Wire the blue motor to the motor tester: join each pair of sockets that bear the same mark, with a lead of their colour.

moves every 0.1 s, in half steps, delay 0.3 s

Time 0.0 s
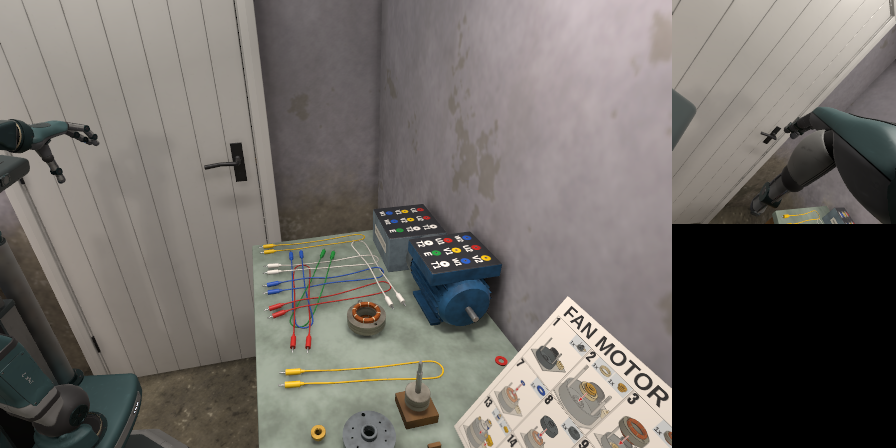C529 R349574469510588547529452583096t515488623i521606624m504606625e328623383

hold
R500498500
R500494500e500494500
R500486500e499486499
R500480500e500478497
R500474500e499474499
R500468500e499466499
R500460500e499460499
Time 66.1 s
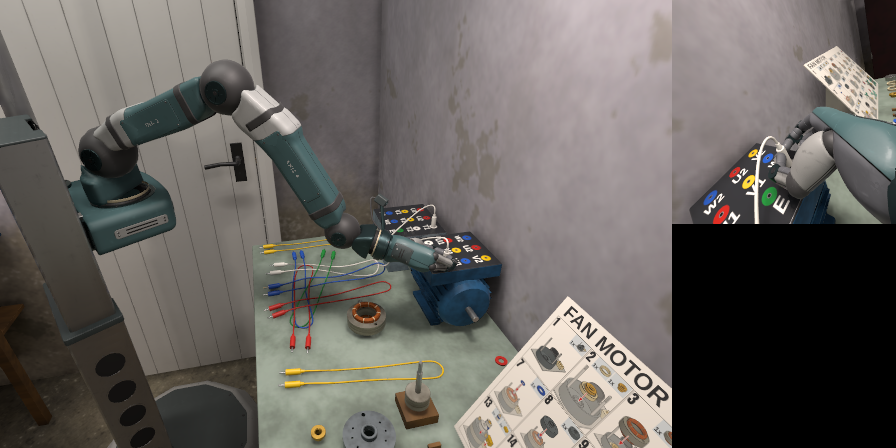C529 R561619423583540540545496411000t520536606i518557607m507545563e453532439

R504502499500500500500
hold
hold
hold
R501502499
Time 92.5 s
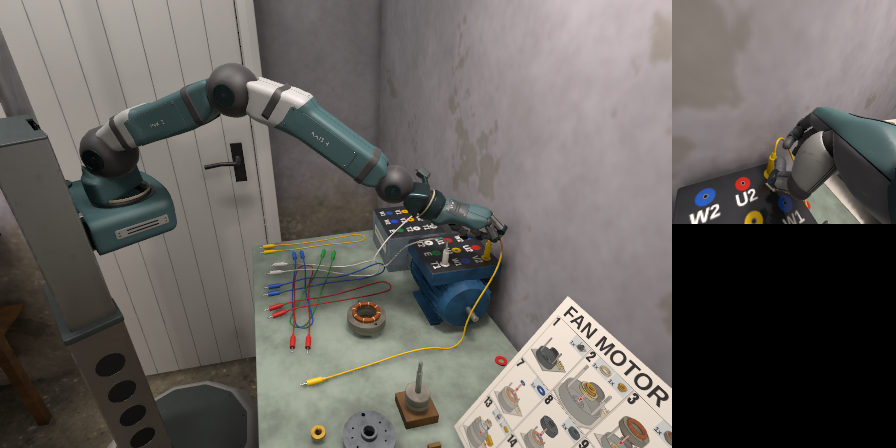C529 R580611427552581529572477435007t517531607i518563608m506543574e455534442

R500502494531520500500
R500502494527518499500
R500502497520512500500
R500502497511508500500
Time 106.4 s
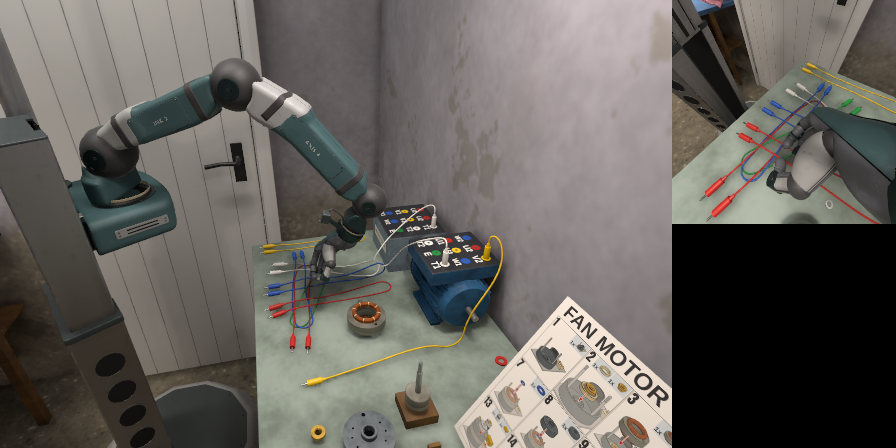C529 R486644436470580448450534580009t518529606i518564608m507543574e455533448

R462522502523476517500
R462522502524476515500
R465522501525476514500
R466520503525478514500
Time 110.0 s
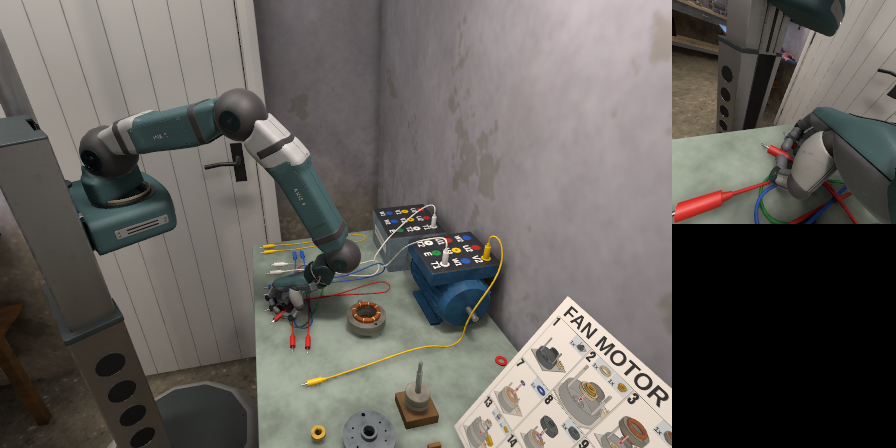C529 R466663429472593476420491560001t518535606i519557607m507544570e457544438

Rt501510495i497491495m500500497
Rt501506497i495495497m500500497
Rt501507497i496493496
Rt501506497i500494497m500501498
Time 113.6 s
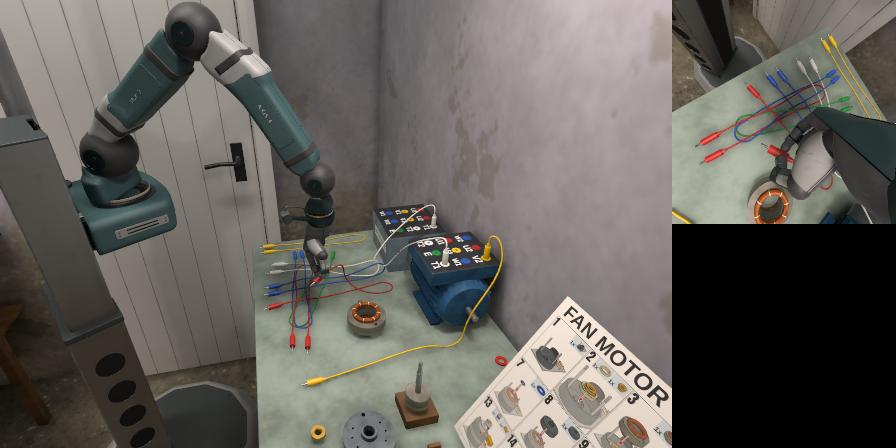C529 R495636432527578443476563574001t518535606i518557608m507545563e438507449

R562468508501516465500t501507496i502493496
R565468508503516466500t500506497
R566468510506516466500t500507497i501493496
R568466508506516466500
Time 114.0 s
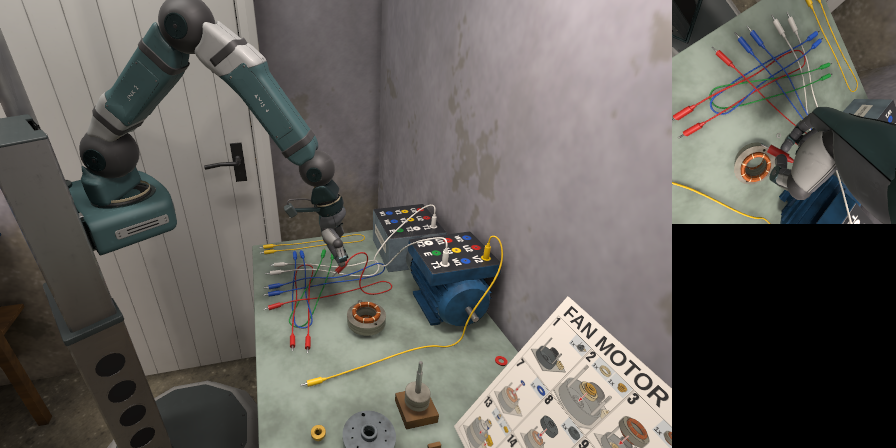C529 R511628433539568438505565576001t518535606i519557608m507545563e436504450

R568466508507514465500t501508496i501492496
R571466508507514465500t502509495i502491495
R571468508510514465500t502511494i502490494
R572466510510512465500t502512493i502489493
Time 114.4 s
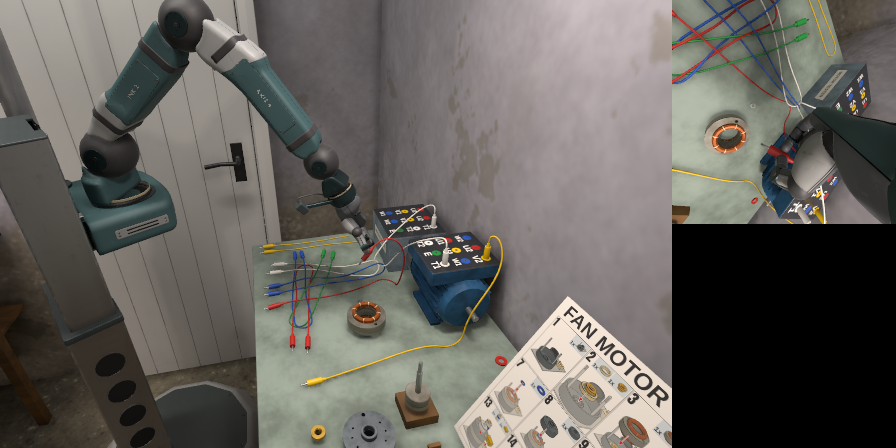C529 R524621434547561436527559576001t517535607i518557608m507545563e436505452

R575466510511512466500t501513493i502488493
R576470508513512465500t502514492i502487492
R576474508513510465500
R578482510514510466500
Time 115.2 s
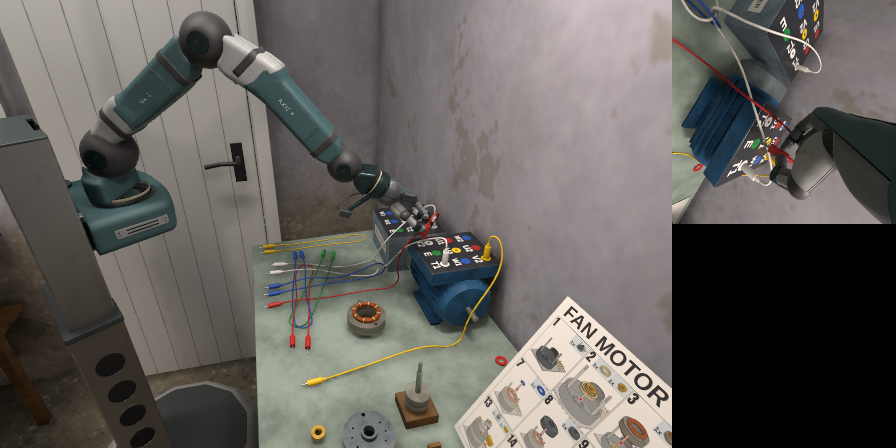C529 R559609437563544436563519575001t518535607i518557608m507545563e445515453

R574502511514504469500
R559502508511502475500
R542500506508502483500
R521500504504500490500t501512493i502489493
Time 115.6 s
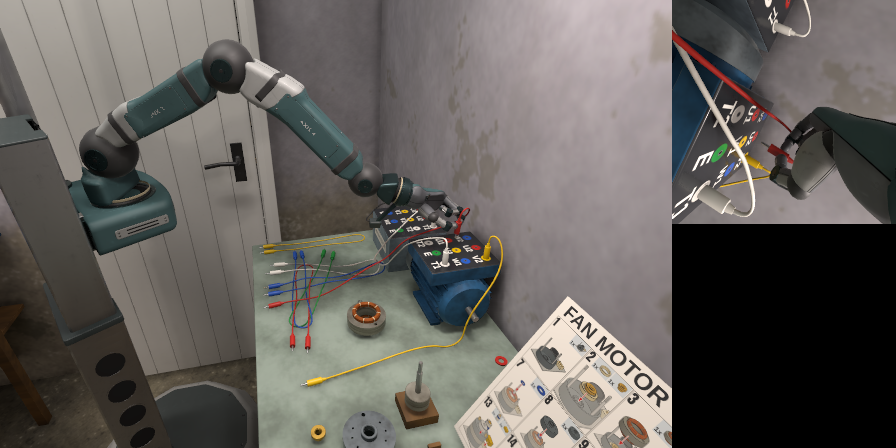C529 R576608439569536438568496573001t518535607i518557608m507545563e453528453

Rt501511494i502490494
R500500503t500507497i501493497
hold
hold
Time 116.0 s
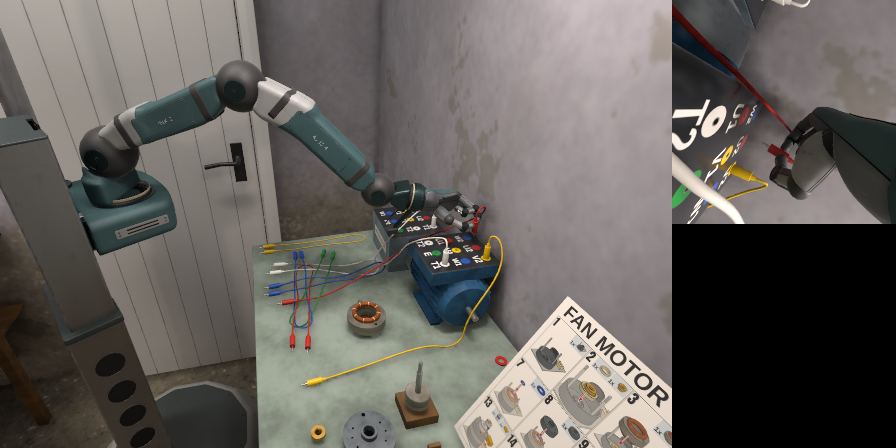C529 R580608439571534438568489573001t518535607i518557608m507545563e456534453

R503504497494498506500
R508508494489498511500
R510516493486496514500
R510522493486496511500
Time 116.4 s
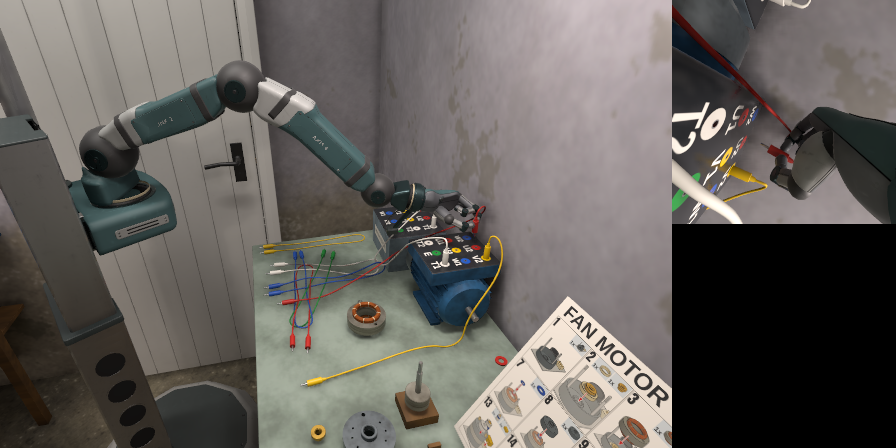C529 R580609439571534438568492573001t517535607i518557609m507545563e456534453

R504524496492498509500
R501522499
R500518500
R500514500
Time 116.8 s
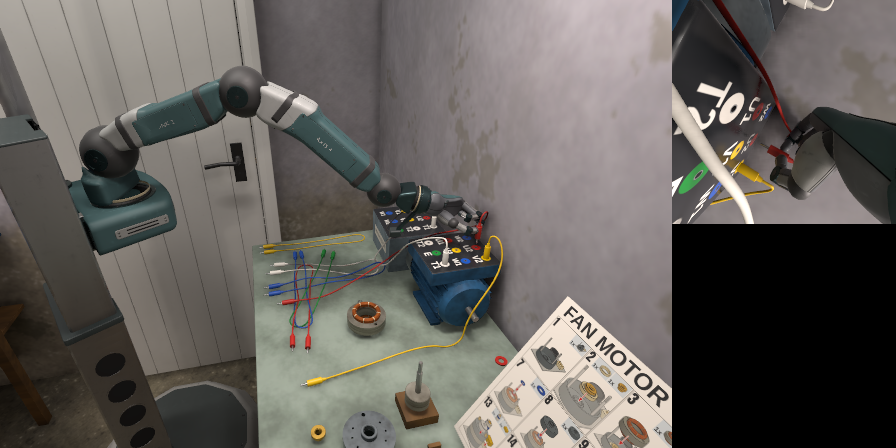C529 R582613438569534437566504575001t517535607i518557609m507545563e457537453

hold
hold
R500502500
hold
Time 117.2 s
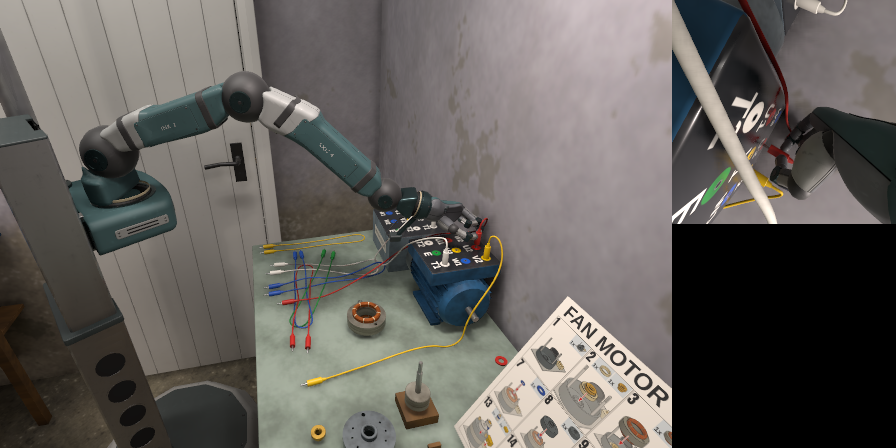C529 R582615438569534437566504575001t517535607i518557609m507545563e458539453

Rt501508496i501493495
Rt502509495i502491494
Rt501507497i501493496
hold
Rt501509495i502492495
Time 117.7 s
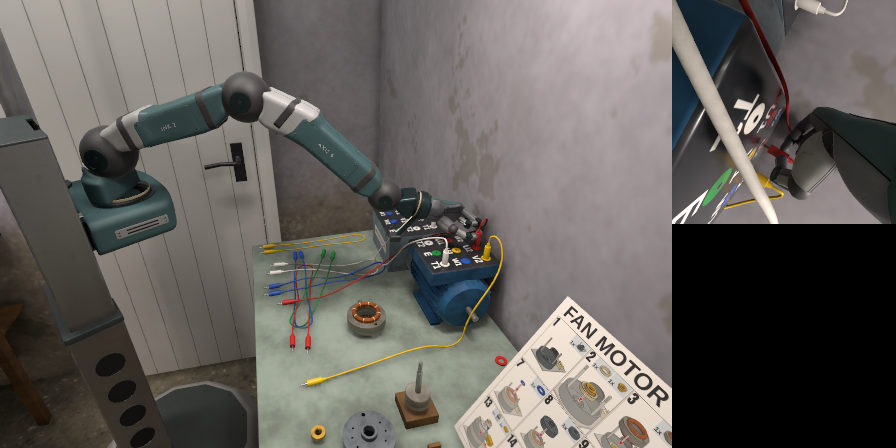C529 R582616438569535437566504575001t517535607i518557609m507545563e458539453

R500502500t501508496i501493496
R500506500t502509495i502491495
R500508500t501511494i502490494
Rt501512494i502489494
R500504500t502513493i503488493
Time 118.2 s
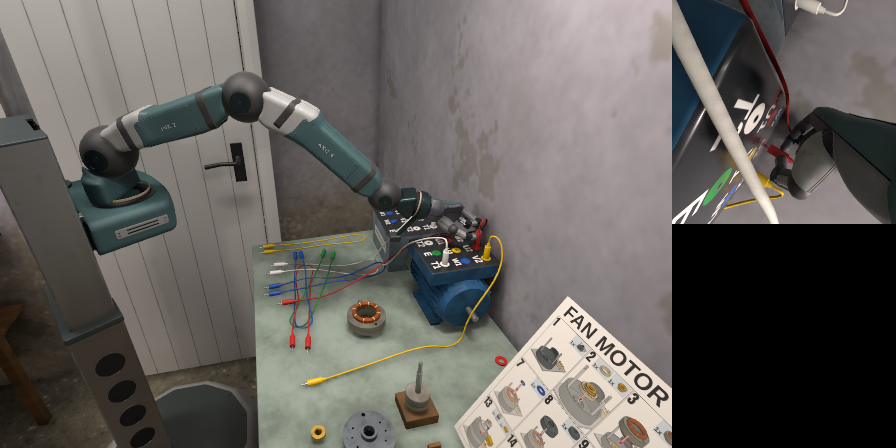C529 R582616438569535437566504575001t517535607i518557609m507545563e458539453

R500504500t502515492i503487492
hold
hold
Rt502513492i503488492m500500501
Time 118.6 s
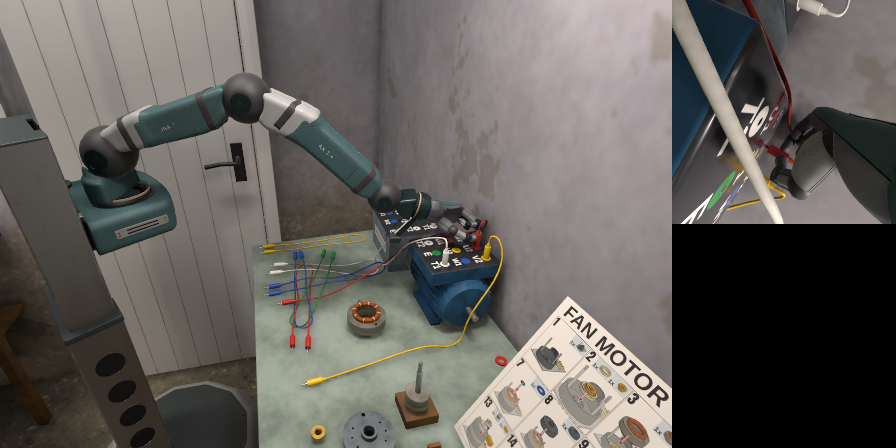C529 R582616438569534437566504575001t517535607i518557609m507545563e458539453

Rt501507496i501495496m500499504
Rt501499500i500503498m500499506
Rt500495500i499507499m500498508
Ri499507500m500500505
Rt500496500i499506501
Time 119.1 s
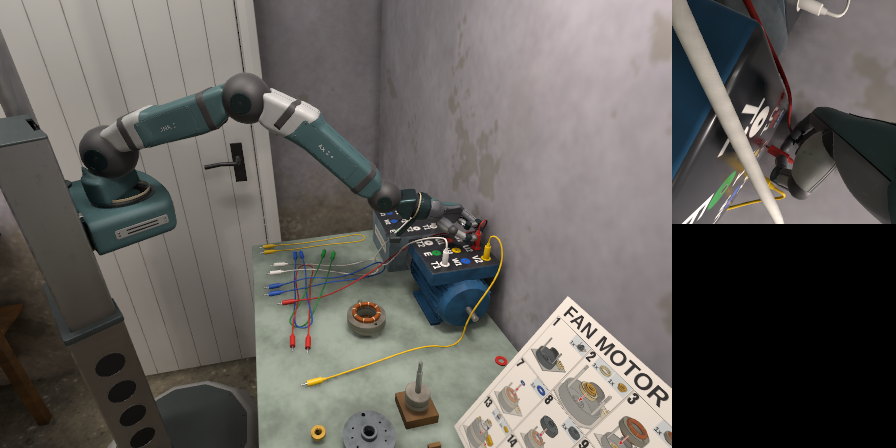C529 R582616438569534437566504575000t517535607i518557608m507544565e458539453

Ri499505501m500500502
Rm500500502
R503492500504502499500m499500502
R506476494513506496500m499500502
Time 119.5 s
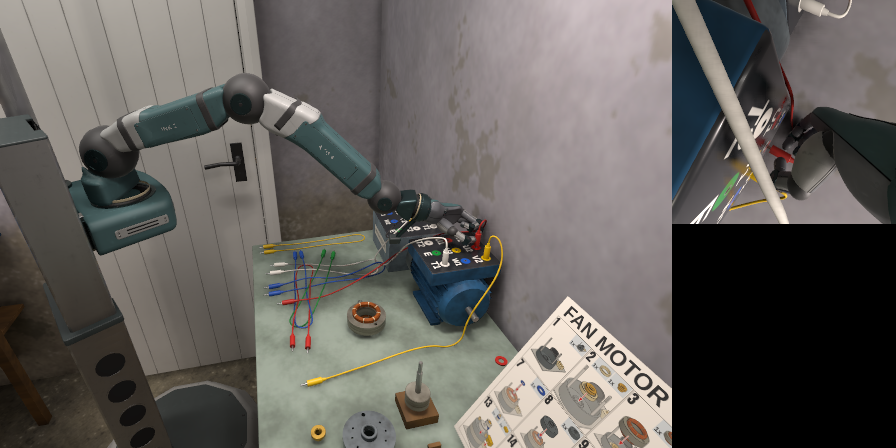C529 R582617438569535437566504575008t517530607i518563607m507543572e458539453

R508464491518508496500m500500501
R510464490517508494500
R510472490513506496500
hold
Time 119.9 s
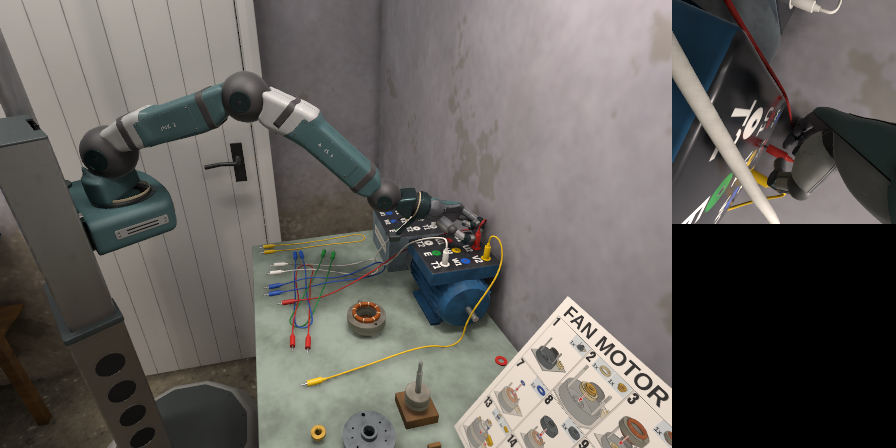C529 R582613438568539438568496573008t517530607i518563607m506543574e457537452

hold
Ri498506501
R510490484
Rt500505500i499497501
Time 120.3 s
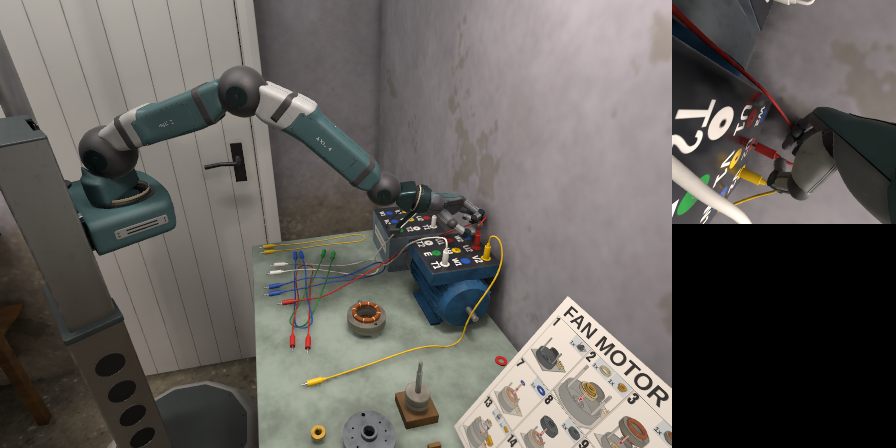C529 R582612438568541439569494572007t517530607i518561607m506543574e457536453

R508490483i500496501
Ri500496501
R506494477t500503499i500495500
Rt500502500i500495500
Rt500498500i501495500
Rt500496500i501495499
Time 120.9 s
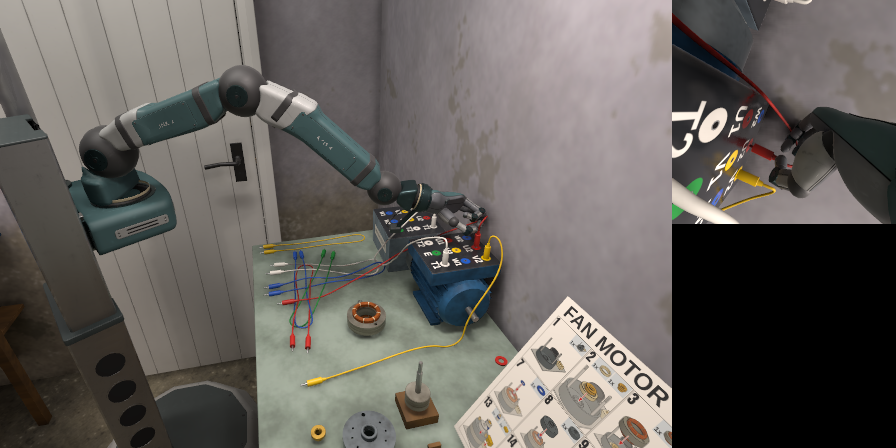C529 R582611438568540439569493572000t517535607i519556608m506543574e457536452

R499500496t500497500i501495499
Rt501505498i501497498m500500499
Rt501511496i501493495m500500497
Rt502516492i502488491
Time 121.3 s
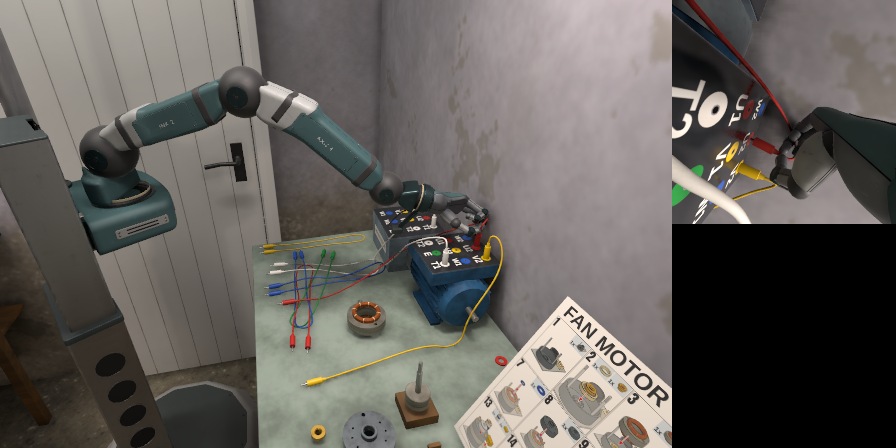C529 R583611436567541438570493571000t517534606i520550608m507543574e457536452

Rm500500497
Rt502514492i502487491m500500497
Rt502514492m500500497
Rt502515492i503486490m500500497
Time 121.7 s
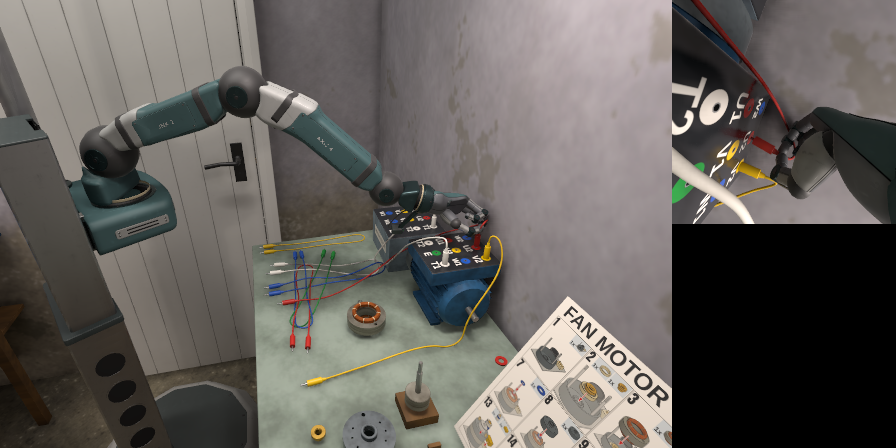C529 R583611436567541438570492571000t518537606i520550607m507543571e457536452

R501502501t503522486i505480484m500500497
R503504503t504524483i506478481m500500497
R503512503t504525482i506478480m500500497
R504522501
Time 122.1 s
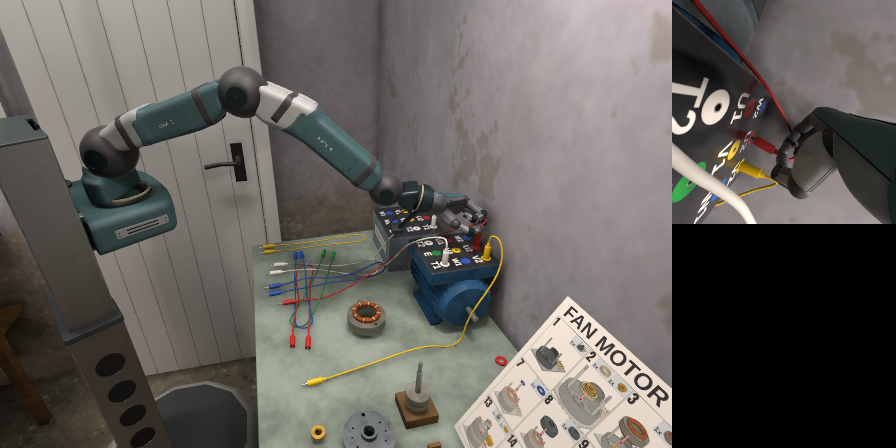C529 R583611436567541438570492571000t517537606i519550608m507543567e457536452

R503530500m500501498
R501536499t504523484i505479482
R503540497t504521486i505481484m500501499
R503538494t503517489i504483487m500501500
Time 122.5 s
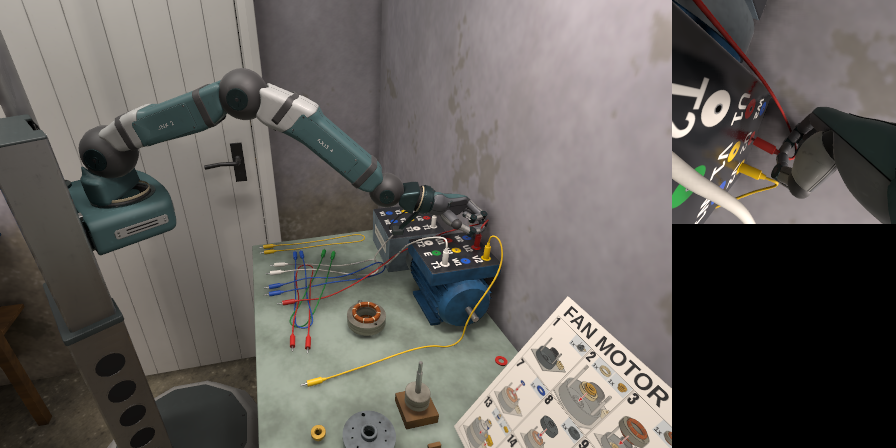C529 R583611436568540438570492571000t517538606i519550608m507543564e458538452

R503538494t503515491i504485489m500500501
R503538494500500503500t502512493i503487491m500500502
Rt502510496i502489494m500499503
Rt502507498i502491496m500499503
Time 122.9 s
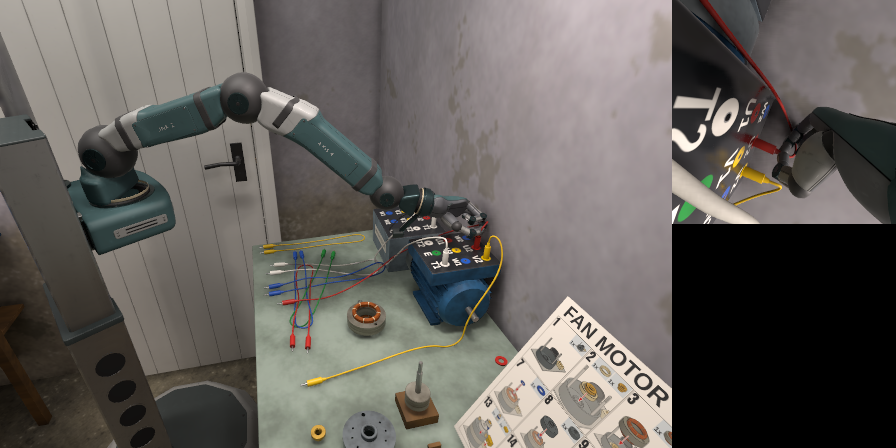C529 R583613437568540438570491571000t517539605i519550607m507545563e458539452

R507506499500500500500
Rt502506498i502492496m500500502
Rt501504498i501494497m500500502
Ri501495497m500500503
hold
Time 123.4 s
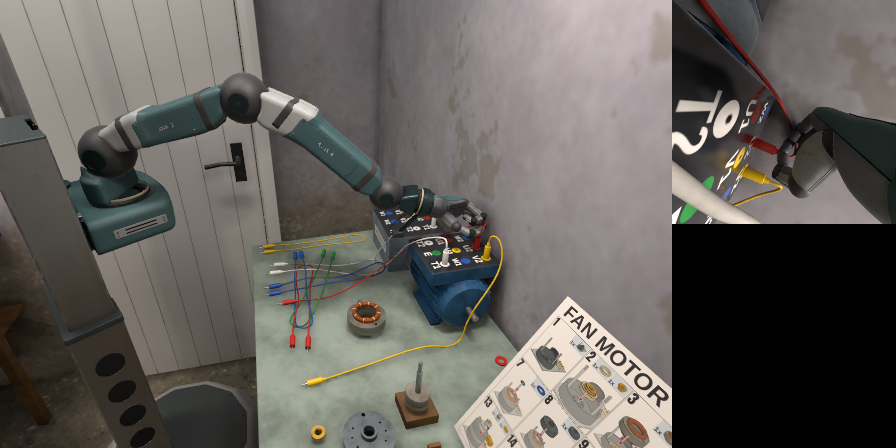C529 R583612437568540439570491571000t517538606i519550608m507544567e458539452

R503502500
Rt501506498i501494497
Ri501495497
Rt501505498
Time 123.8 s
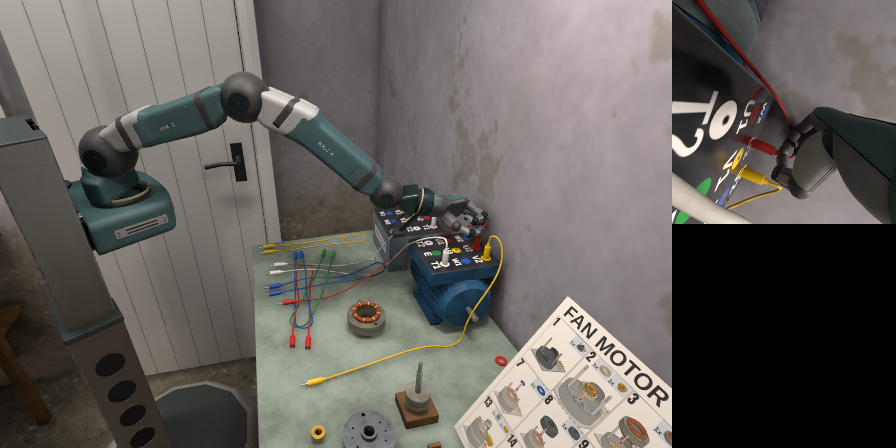C529 R583612437568540439570490571000t517537606i519550608m507543570e458538452

R500500500500500500500m499500501
hold
hold
R501502499t501506497
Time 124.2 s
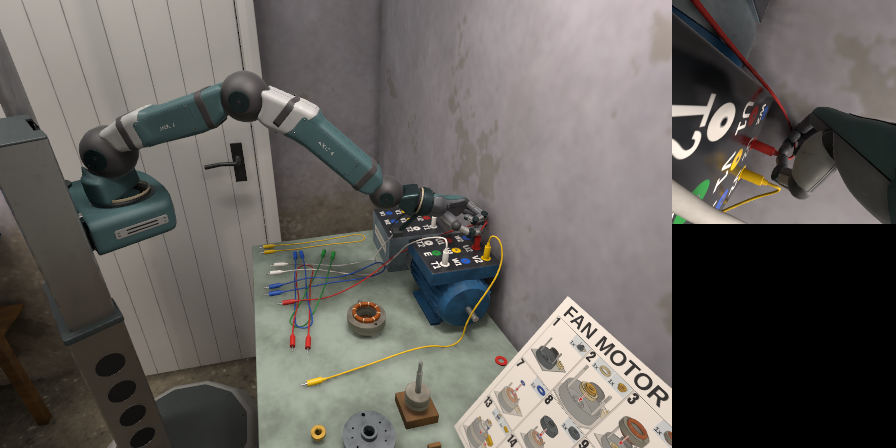C529 R583612438568540439569491571000t517536607i519550608m506543570e458538452

R503506497
R501522493500500503500t501502498i500501498m500500501
R503536489499502504500t501496500i499510500m500500502
R503536489t501491501i498515500m500500502
R506526492t502490503i498515501m500500502
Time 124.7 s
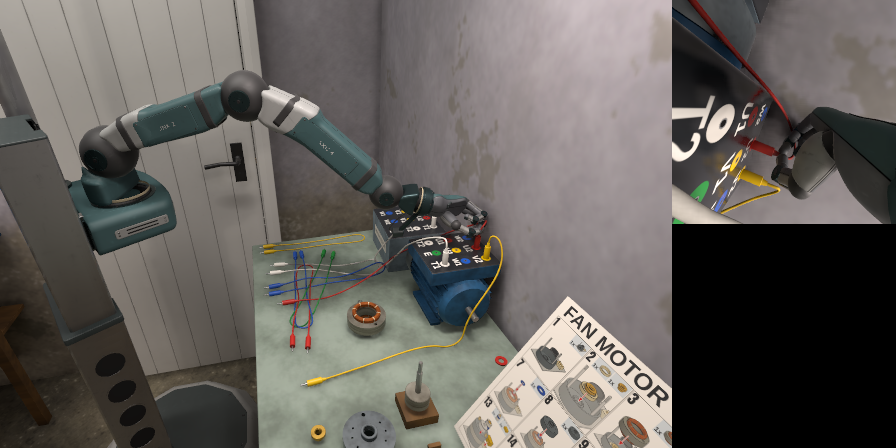C529 R583613437568540439570491571000t516537606i519550607m506543571e458539452

Rt501494501i498515502m500500502
Rt500499500i498515503
Rt500500499i498515503
R513522493i498516503
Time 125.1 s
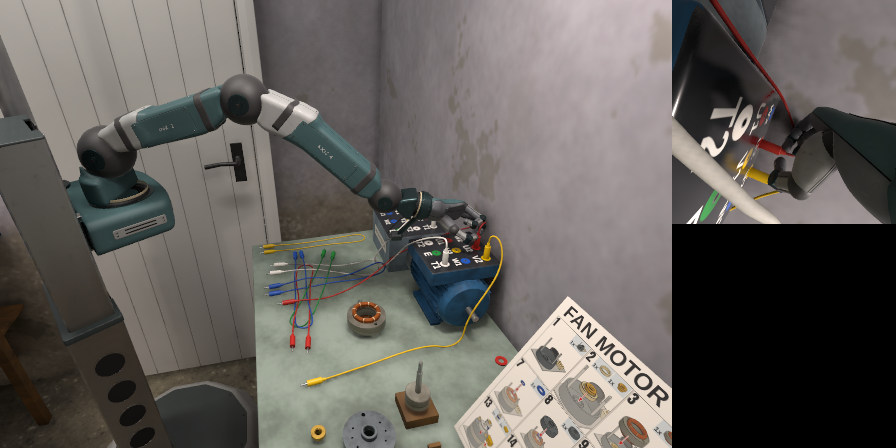C529 R582615436568540438570491571007t518528608i519557605m506543573e458540452

R513522493t500500499i498517503
Ri498516502
Ri498517502
R515502476
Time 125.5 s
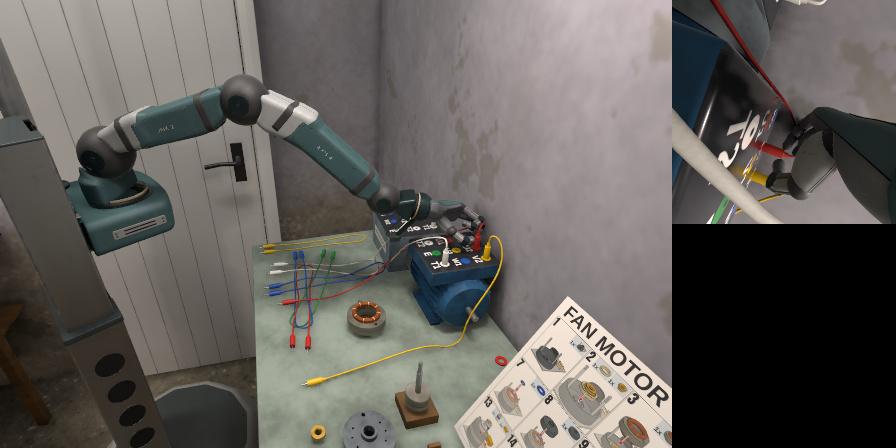C529 R581617439569541440569491572010t518528607i518562607m506543574e458540453

R507498482497502503500i498518502
R496490487i498519502
R476472501497500503500i498517501
R458460517501498504500
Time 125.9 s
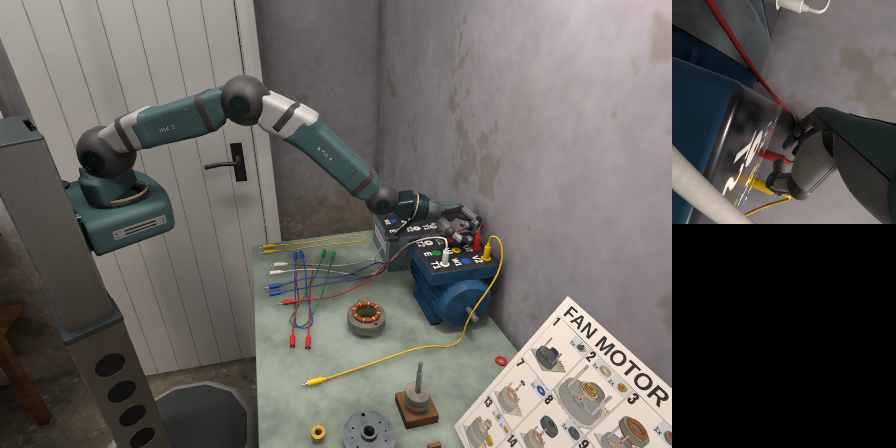C529 R581617440569540440569490572010t518528606i518563607m506543574e458540454

R443466523513502510500i499508501
R441480520524506515500i500498500
R449496514530510518500i501488499
R458506511531512520500i502487499
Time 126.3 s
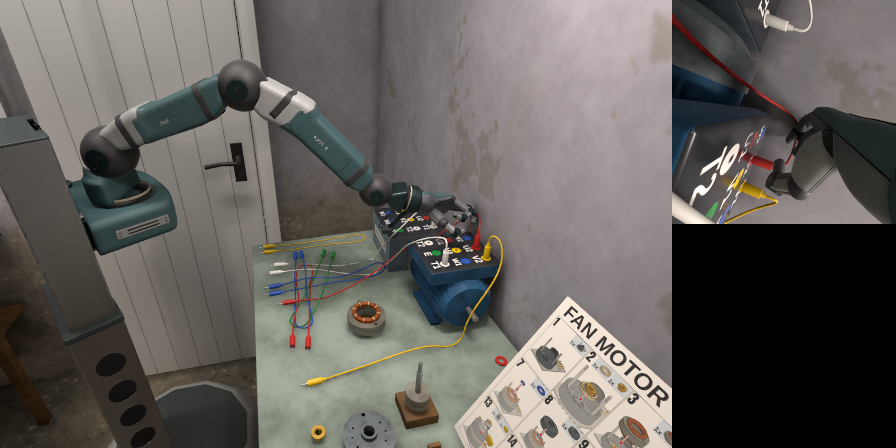C529 R575612446569542442567491573019t518528606i516580608m506543574e454528456

R462510513531514520500
R462510516531514520500
R460512517531514520500
R460512517530516521500i500499500
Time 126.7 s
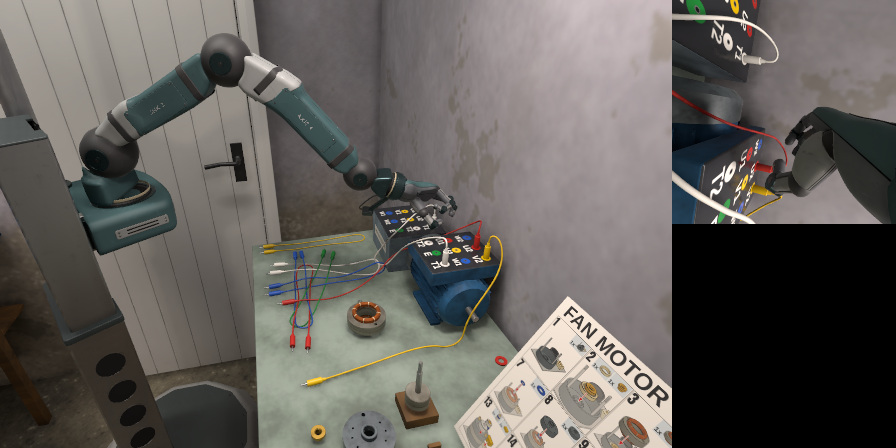C529 R564612449559563449574485566013t518528606i517569608m506543574e449519456

R460512517530516521500
R462512518528518520500
R462512518528518520500
R460512517527520521500
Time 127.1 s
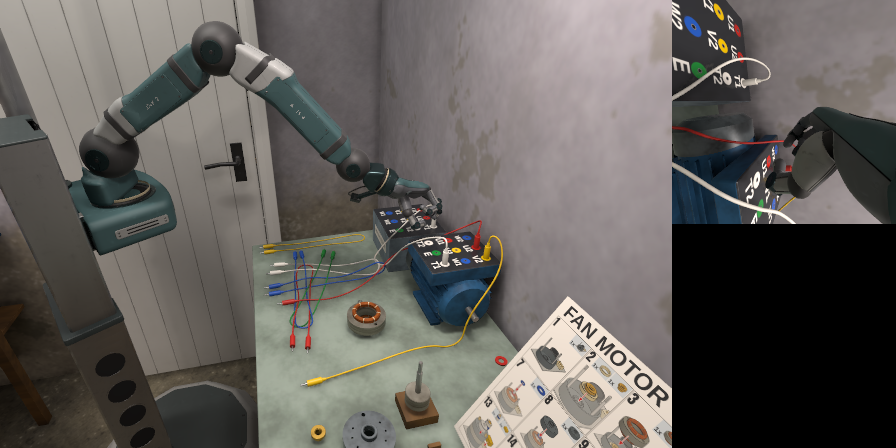C529 R554616454540583461584483551012t518528606i518566608m506543574e445515457

R462512516526520520500
R462512516526522520500
R462514516524522521500
R462514516523524520500
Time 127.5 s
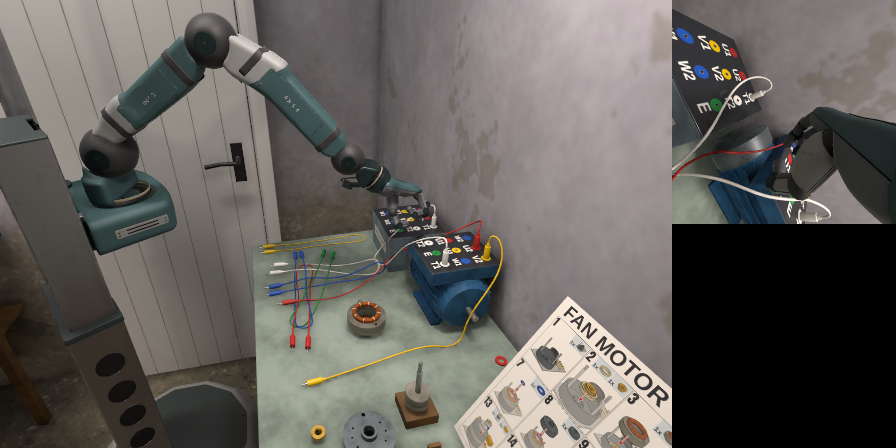C529 R545619458523594474593487535012t518528606i518566608m506543574e443512458

R462514516523524520500
R462516516521526521500
R462516516520526523500
R462516516518526521500
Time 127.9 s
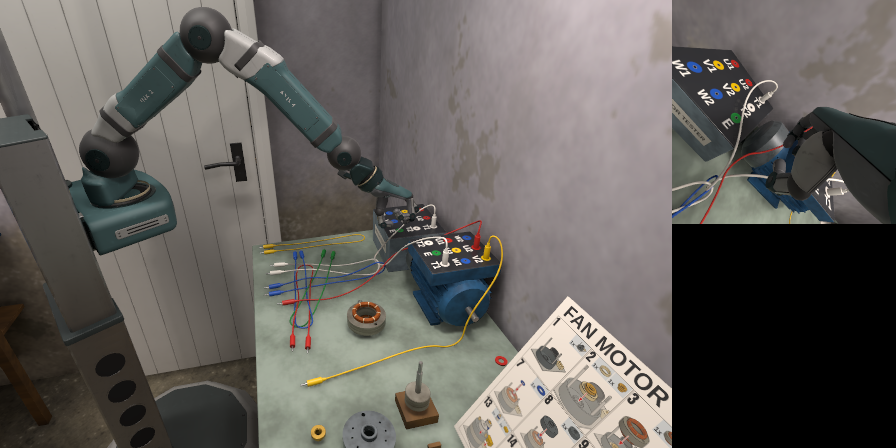C529 R537621461508599487598495519012t518528606i518566608m506543574e441510458

R460514514517528520500
R459514516517528520500
R459516516516528521500
R465514516513526518500
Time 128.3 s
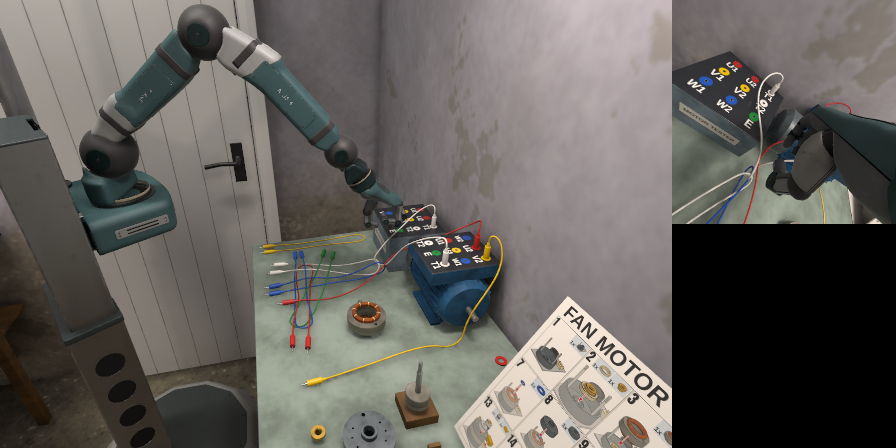C529 R527625465490599504599511497012t518528606i518566608m506543574e440509459

R479508510509516511500
hold
hold
R497502500500502503500
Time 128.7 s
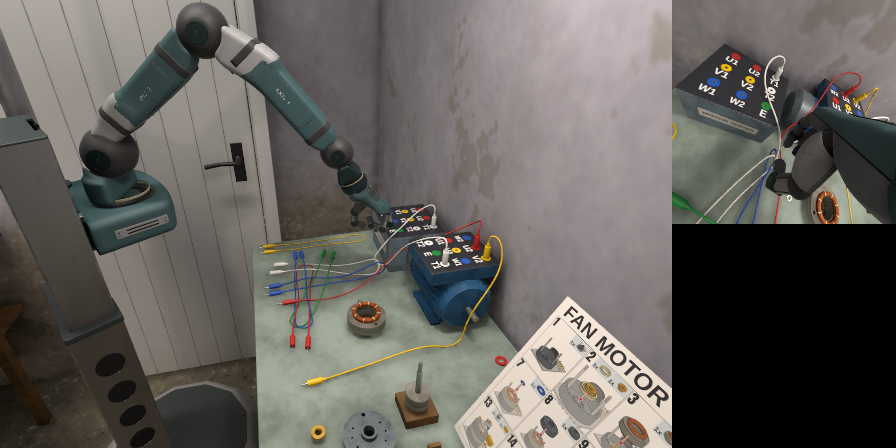C529 R519628469479597516596523482012t518528606i518566608m506543574e440508460

R483508506504512510500
R468514513510524516500
R459516516511530520500
R458516517510530521500
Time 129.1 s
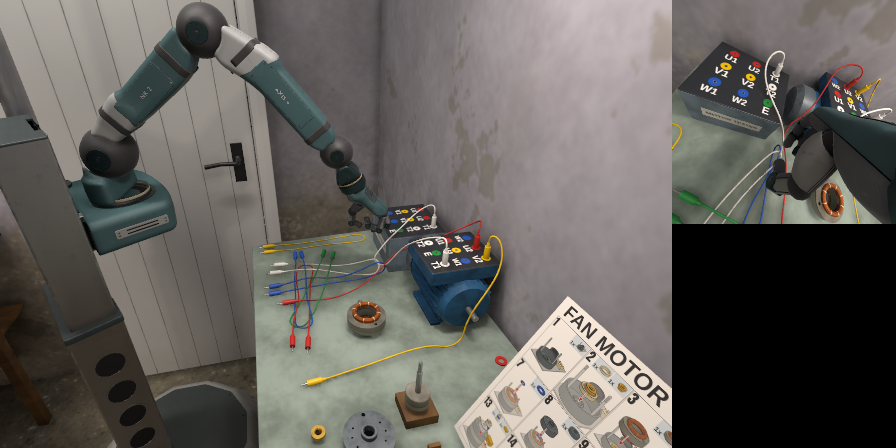C529 R519628469478596517595526480012t518528606i518566608m506543574e440508460

R458516517509530523500
R458518517507532521500
R456518516504532521500
R455518517504532521500
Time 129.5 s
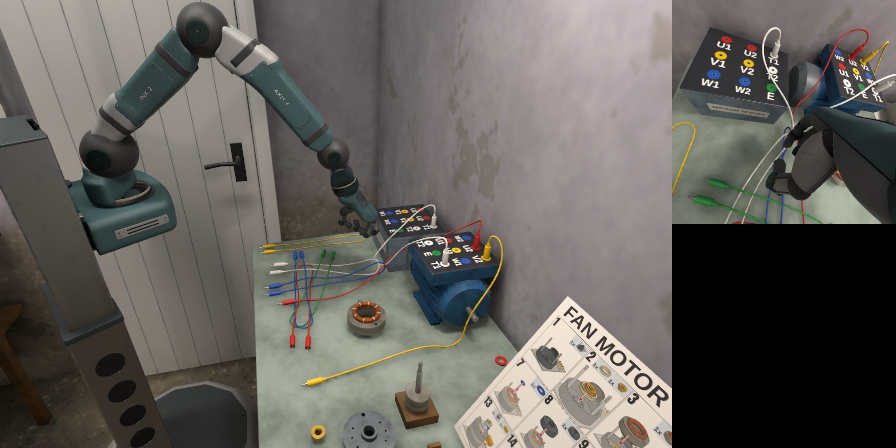C529 R510631473469590530584540463012t518528606i518566608m506543574e440508461

R455518517503532523500
R455518517500532523500
R455516520499532521500
R453516518497532523500
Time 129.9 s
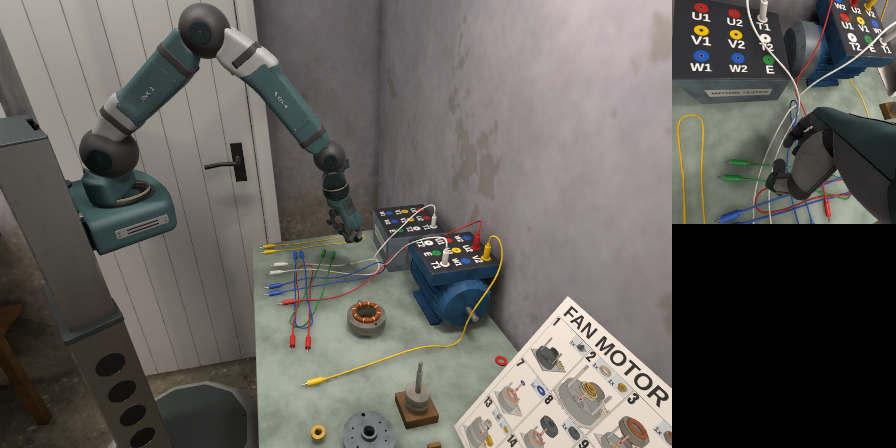C529 R500635477464584541565554447012t518528606i518566608m506543574e440509463

R453518518496530521500
R453518518493530521500
R452518520492530523500
R452518520490530521500
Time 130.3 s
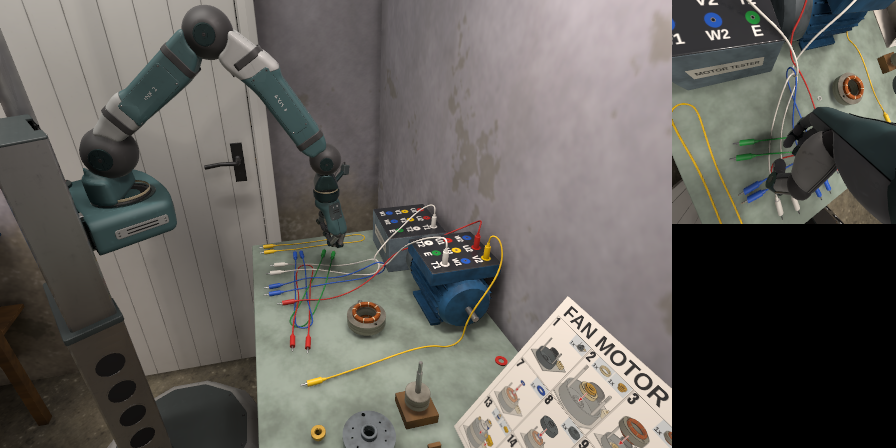C529 R490639481462578549541562433012t518528606i518566608m506543574e441510466

R452518520487530521500
R451518521486530520500
R451518521483528520500
R451516521482526521500
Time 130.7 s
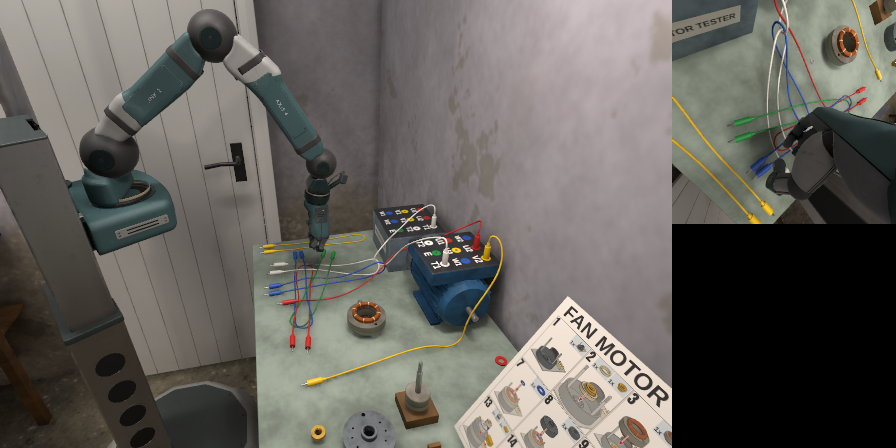C529 R480642486462576553515562423012t518528606i518566608m506543574e442512470

R449516523480526520500
R449518523477524517500
R449518523475522517500
R449518523472522517500
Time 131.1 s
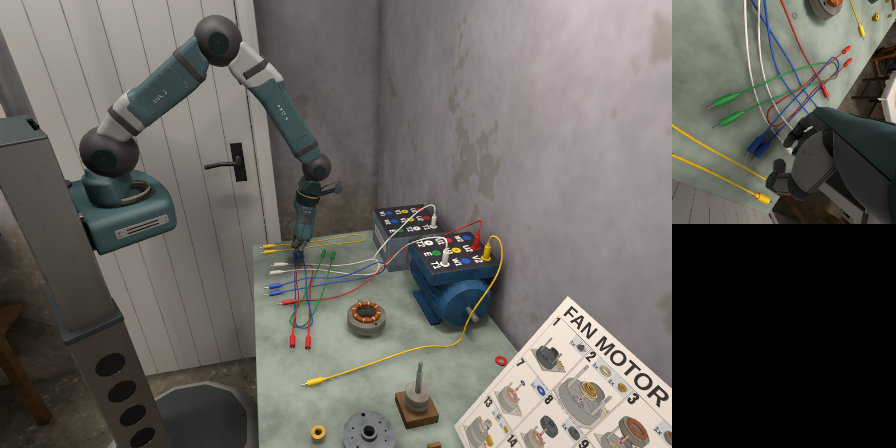C529 R467647491461577551486549414012t518528606i518566608m506543574e443515476

R451518524470520516500
R448518524469516514500
R448518524469514511500
R452516523466514509500
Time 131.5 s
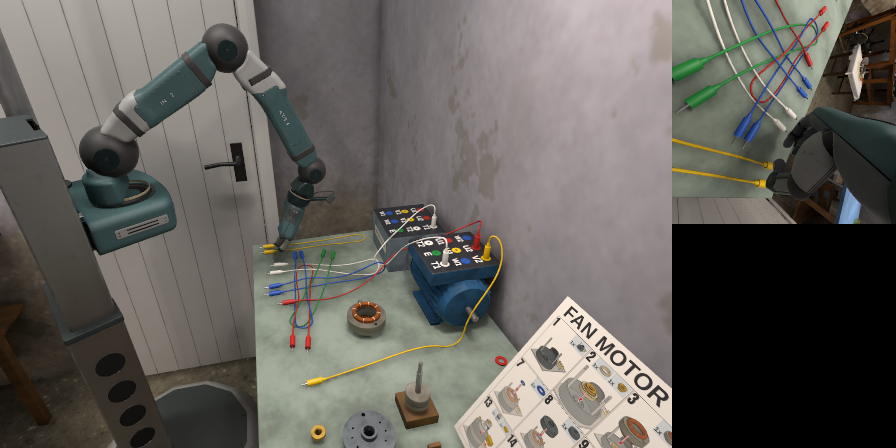C529 R456651496460582541467528410012t518528606i518566608m506543574e444520485

R462514518472510506500
R473510513479506504500
R486504506
hold
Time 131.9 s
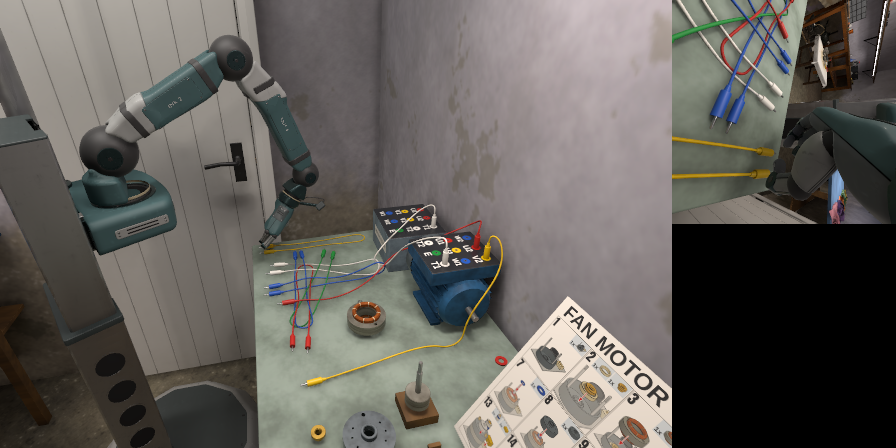C529 R447654500457587526458507410012t518528606i518566608m506543574e443527495

hold
hold
R508508494506498500500
R516518490511498497500
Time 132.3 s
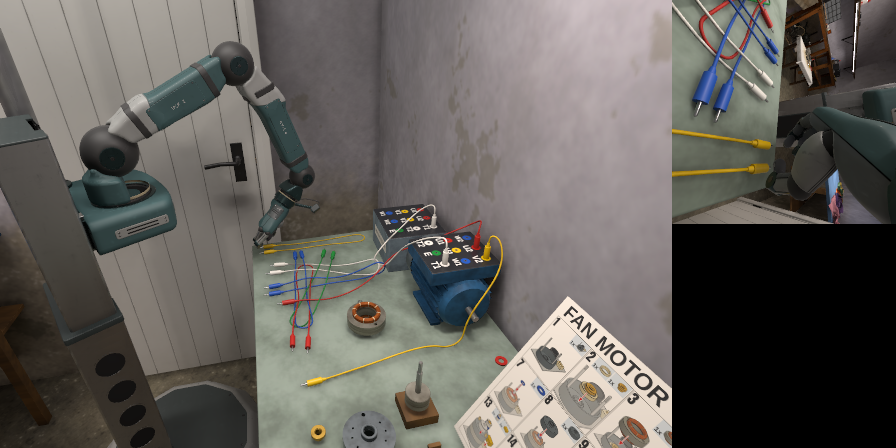C529 R444655501457588521456500410012t518528606i518566608m506543574e442528497

R517528489513498496500
R514530491508498497500
R507526496504498499500
R501518499501500499500
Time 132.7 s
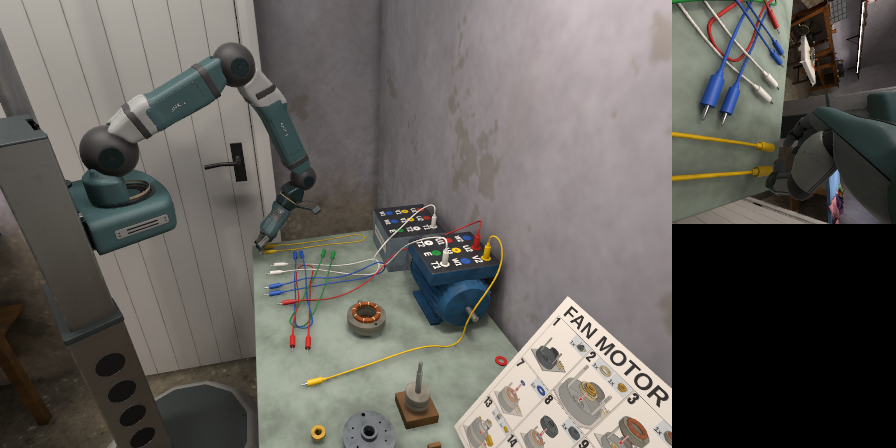C529 R447659500458587526457507410012t518528606i518566608m506543574e444529495

hold
hold
hold
hold
